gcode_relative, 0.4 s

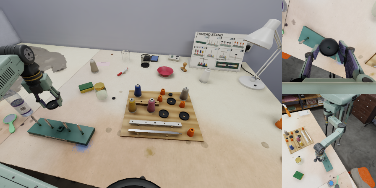R 718 354 905, 0 0 -100, 21 -98 0, 56. Base. Camera 238 -12 1346, 73 -11 -67, -15 -99 0

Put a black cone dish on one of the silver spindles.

G91 G1 X-17.6 Y82.4 Z-5.6 A0.0 B0.0 C0.0 S46.3
